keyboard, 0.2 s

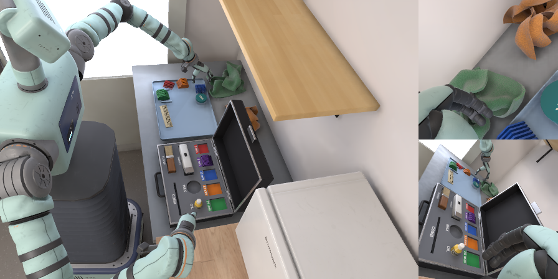R 30 819 303, 3 99 10, 32 -11 94, 50, tips 13 8 105, 18 70 106, 3 71 105. L 82 1003 1112, 0 100 -1, -99 0 -16, 59, tips 13 -4 104, 18 -75 106, 4 -75 105. Base. Camera 1061, 9 79 60, 99 -12 0

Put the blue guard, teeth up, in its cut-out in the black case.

R> x1 L> f1 w1
